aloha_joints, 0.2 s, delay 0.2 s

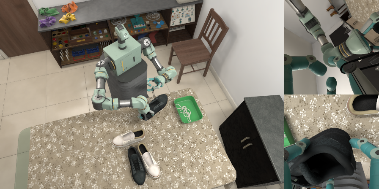R joints 106 39 -103 98 -98 90 -2, 511 -158 247, -1 21 -98, -85 -52 -10, 91, tips 0 -57 147, 46 22 146, -47 22 147. L joints 47 4 -16 116 110 -88 -1, 451 -78 436, 5 -100 -1, 17 2 -98, 9, tips 0 0 147, 16 -9 109, -16 -10 109. Torso joints 354. Base. Camera 994 -568 1564, -41 32 -85, 64 77 -1
[0.818, 0.077, -0.272, 2.025, 1.920, -1.530, -0.020, 0.06, 0.000, 0.000, 0.147, 0.016, -0.009, 0.109, -0.016, -0.010, 0.109, 1.844, 0.680, -1.801, 1.713, -1.711, 1.568, -0.039, 0.64, 0.000, -0.057, 0.147, 0.046, 0.022, 0.146, -0.047, 0.022, 0.147, 0.354, 0.000, 0.000, 0.000]

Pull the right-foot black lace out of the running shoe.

[0.838, 0.094, -0.284, 2.066, 1.913, -1.529, 0.026, 0.07, 0.000, -0.001, 0.146, 0.016, -0.009, 0.109, -0.016, -0.010, 0.109, 1.844, 0.680, -1.801, 1.714, -1.712, 1.567, -0.034, 0.53, -0.001, -0.028, 0.143, 0.028, 0.008, 0.143, -0.017, -0.003, 0.137, 0.354, 0.000, 0.000, 0.000]
